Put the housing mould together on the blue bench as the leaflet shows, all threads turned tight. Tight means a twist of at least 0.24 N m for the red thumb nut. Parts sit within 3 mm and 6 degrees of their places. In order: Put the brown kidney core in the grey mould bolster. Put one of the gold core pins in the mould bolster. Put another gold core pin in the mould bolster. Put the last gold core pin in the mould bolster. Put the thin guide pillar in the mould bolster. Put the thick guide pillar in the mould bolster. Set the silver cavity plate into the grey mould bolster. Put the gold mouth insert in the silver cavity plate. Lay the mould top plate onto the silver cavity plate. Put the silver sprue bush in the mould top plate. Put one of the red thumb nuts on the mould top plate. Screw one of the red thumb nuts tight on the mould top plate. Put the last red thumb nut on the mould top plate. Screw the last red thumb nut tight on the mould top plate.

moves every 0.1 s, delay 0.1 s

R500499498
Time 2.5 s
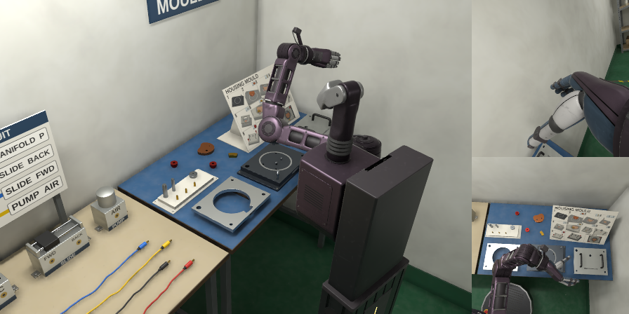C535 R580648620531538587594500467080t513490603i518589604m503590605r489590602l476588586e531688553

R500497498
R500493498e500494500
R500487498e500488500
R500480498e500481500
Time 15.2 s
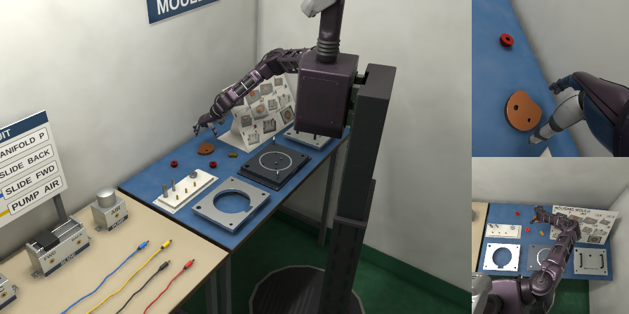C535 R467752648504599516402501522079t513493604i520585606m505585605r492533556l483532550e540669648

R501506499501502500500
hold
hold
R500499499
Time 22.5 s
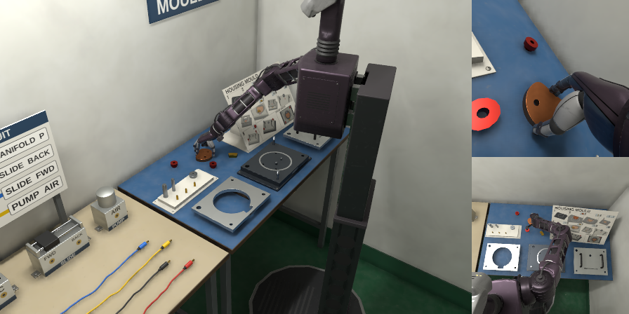C535 R466766634501600500403501525061t513505605i518579607m505578605r492533552l482533547e539679642

R517478495500503501500r500500498l501501498
R529475492500505501500
R539473490500506500500t503544487r500500498l500500498e533488522
R546477488500507500500e534490519
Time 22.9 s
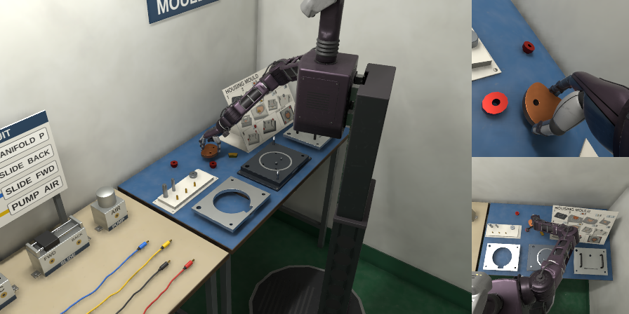C535 R477757632500600500405500531060t513505605i518579607m505578605r492533550l483533545e550675650

R549483487500507500500e534493515
R552489486500507500500i500483501r500501498l500501499e535497511
R552492487500507499500e534498508
R552495487500507499500e532499506
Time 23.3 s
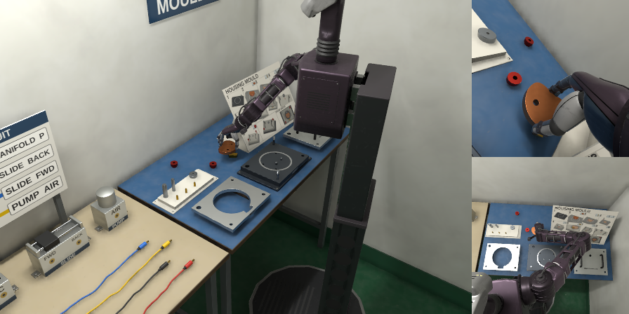C535 R497752627500600500409500541060t513505605i519579607m505578605r492534548l482534544e564673655

R553496486500507500500e530499504
R553498486500507500500t502545488r499501499l500501499e529498503
R552500486500507499500
R552502486500507499500
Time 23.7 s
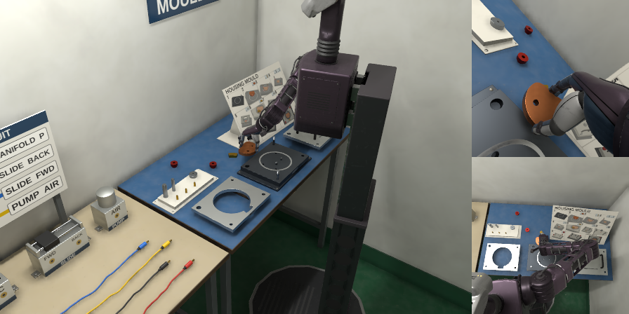C535 R518751622500600500413500550060t512505605i519579607m505578605r491535547l482535543e576673656

R552504486500507500500
R548505488500506500500
R541506489500505500500
R529505492500504499500
